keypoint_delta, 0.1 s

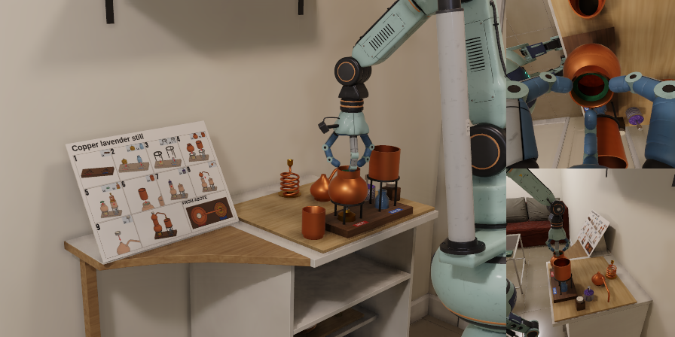R 251 465 1654, 0 100 -3, -3 3 100, 52, tips 0 -33 135, 30 16 135, -30 17 135. Base. Camera 640, 0 27 96, 100 0 0

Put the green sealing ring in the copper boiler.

R500489500500499496500499505t500499500i501500501m500500500 B500500500
